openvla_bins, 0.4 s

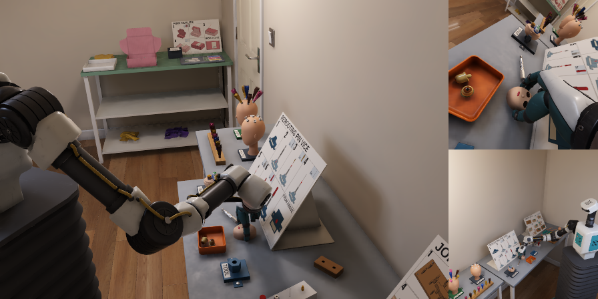R 62 246 1262, 3 91 42, -12 -42 90, 55, tips 15 11 125, 24 80 126, 6 81 126, -10 40 66, -21 39 60. Base. Camera 778, -4 -90 -42

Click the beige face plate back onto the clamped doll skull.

128 126 127 128 128 128 90 134 178 105 126 103 121 127 102 118 128 128 125 128 128 126 128 128 128
